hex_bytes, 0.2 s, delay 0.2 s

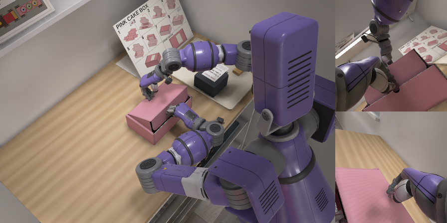R -93 1060 866, 7 99 -11, -98 9 17, 0, tips 14 48 122, 22 54 125, 3 50 125, -13 51 121. L 1 1072 794, -55 69 47, 53 72 -45, 0, tips 14 -40 124, 22 -50 125, 4 -48 124, -12 -51 122. Base. Camera 1178, -2 80 60, 100 2 0

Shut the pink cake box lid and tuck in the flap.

809808808800800800FFD80C8177FC7F97F27EF8008008008008008007F88097F6800800800FFF800800800800800800800800800800800800800800800
